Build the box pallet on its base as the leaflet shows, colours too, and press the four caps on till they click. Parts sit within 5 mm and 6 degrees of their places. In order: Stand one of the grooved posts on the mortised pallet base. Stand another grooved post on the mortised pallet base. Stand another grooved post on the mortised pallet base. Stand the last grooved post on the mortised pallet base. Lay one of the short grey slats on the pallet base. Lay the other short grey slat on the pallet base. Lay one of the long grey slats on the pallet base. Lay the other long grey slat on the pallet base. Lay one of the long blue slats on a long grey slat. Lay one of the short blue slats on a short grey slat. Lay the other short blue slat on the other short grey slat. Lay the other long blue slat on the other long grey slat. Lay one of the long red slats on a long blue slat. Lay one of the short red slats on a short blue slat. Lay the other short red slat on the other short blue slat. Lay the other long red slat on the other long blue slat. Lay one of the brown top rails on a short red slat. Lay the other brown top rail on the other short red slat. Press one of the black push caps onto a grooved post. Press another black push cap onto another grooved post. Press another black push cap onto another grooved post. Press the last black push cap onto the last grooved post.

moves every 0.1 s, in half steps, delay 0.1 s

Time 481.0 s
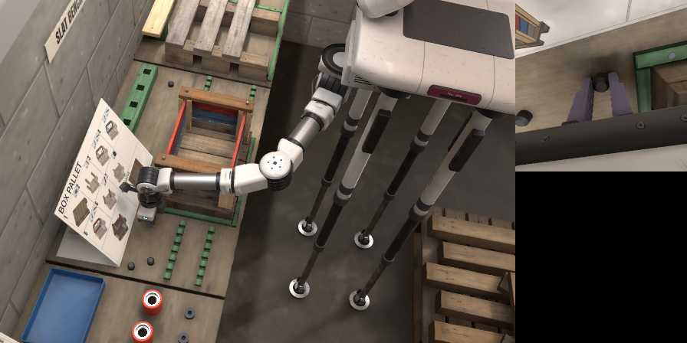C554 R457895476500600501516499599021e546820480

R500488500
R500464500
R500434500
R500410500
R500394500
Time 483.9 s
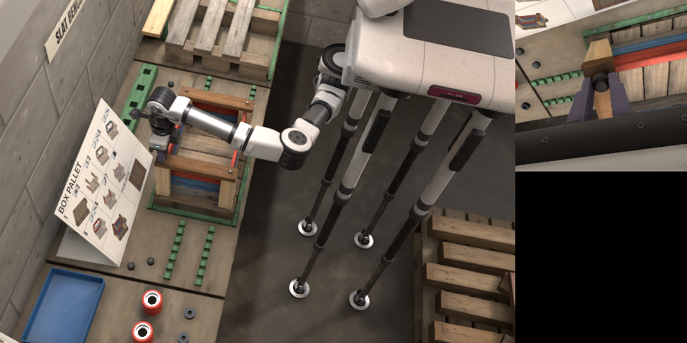C554 R466836498500600500516500599021e553790477

hold
hold
R500510500
R500520500
R500526500
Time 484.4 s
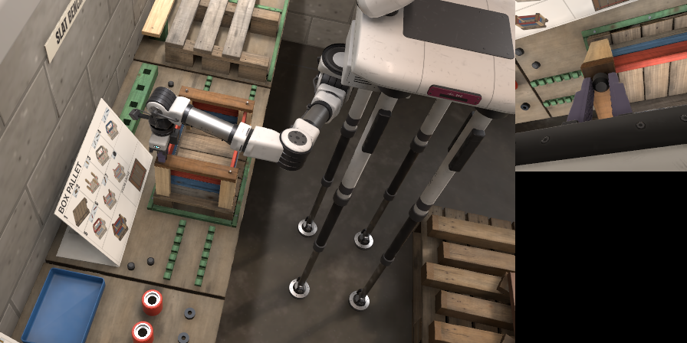C554 R466836498500600500516500599021e553790477

R498534500
hold
R498530500
hold
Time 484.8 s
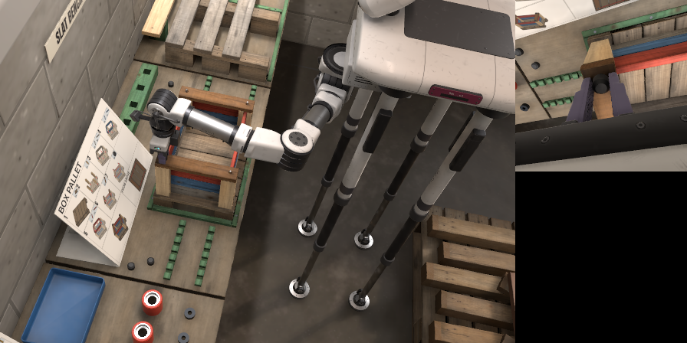C554 R466837498499600500516500599022e553791476

hold
R498506502
R498494502
R498490502
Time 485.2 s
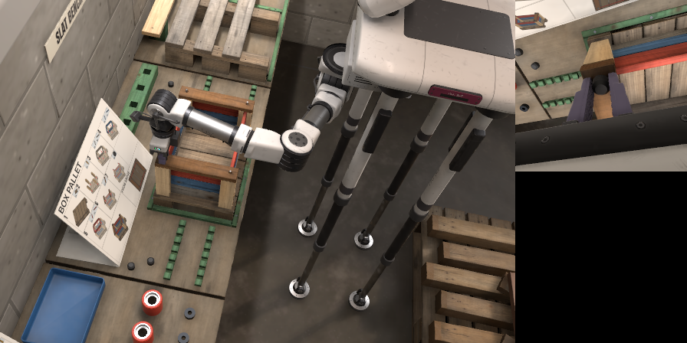C554 R466838498499600500516500599021e553791476

R500490500
hold
hold
hold
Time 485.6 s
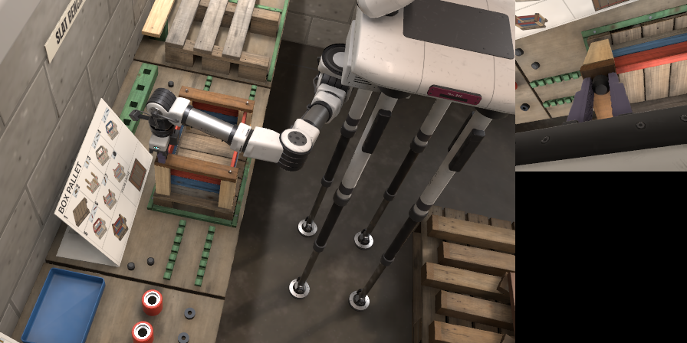C554 R465837498500600500516500599021e553790477

R500504500
R500510500
hold
R500502500
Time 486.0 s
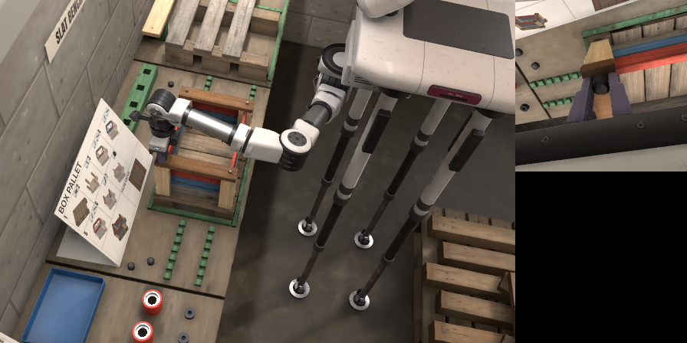C554 R465838498500600500516500599021e553791476

hold
hold
R500502500500500500516
hold
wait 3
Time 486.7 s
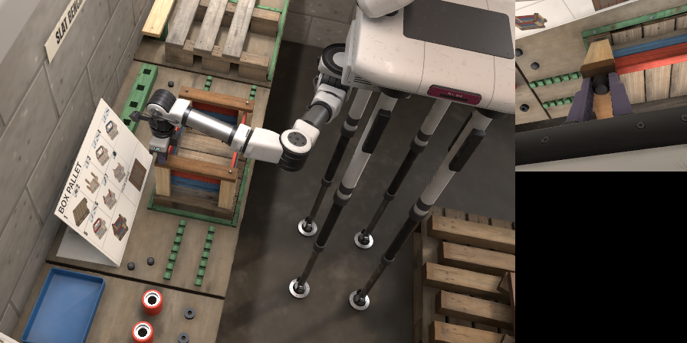C554 R465838498500600500516500599029e553791476

R500502500
R500486500
R500460500
R497440492500496502500
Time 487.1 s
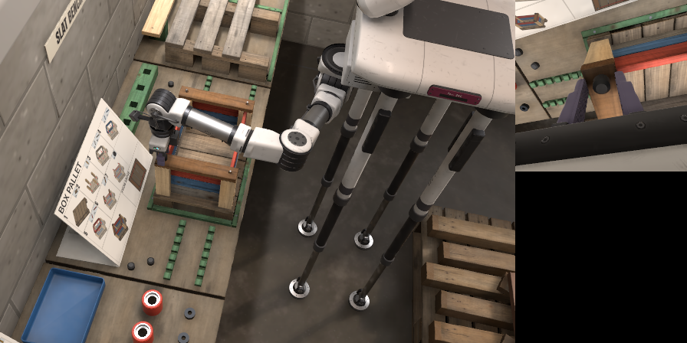C554 R465836498500600501516499599037e553790476

R494438477498490504500
R488462453495482508500
R482502426493474513500
R476542406490466517500
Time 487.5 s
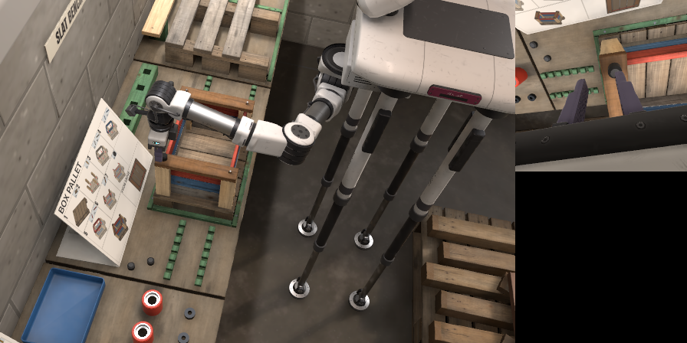C554 R463826491496600498507502600037e553785478

R473564397490462519500
R473576397492460519500
R474586401494462522500
R476594408494466522500
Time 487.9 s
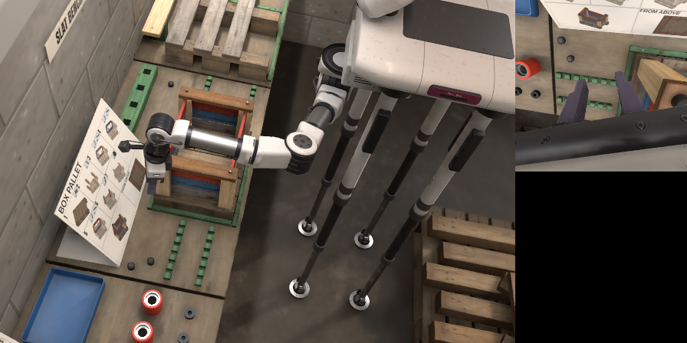C554 R458840470484598490479506597037e557791475

R477600414494468520500
R479606422496472518500
R480610430496474518500
R482610434496476518500
